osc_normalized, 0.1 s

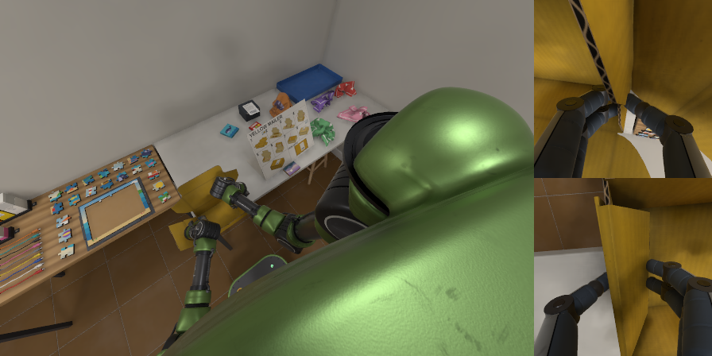R 474 -150 34, 0 5 -100, -2 100 5, 35, tips 0 -18 146, 12 34 147, -12 34 147. L 496 71 48, 58 -17 -79, 12 99 -12, 0, tips 0 8 144, 12 -7 146, -12 -5 146. Base. Camera 84 -40 925, 41 -30 -86, -59 -80 0

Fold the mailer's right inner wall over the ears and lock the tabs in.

[-0.001, -0.003, -0.005, -0.006, -0.005, -0.001, 0.52, 0.000, 0.010, -0.006, 0.000, -0.020, -0.006, 0.000, -0.016, -0.003, 0.000, 0.000, 0.000, 0.000, 0.000, 0.000, 1.00, 0.000, 0.000, 0.000, 0.000, 0.000, 0.000, 0.000, 0.000, 0.000, 0.000, 0.000, 0.000]
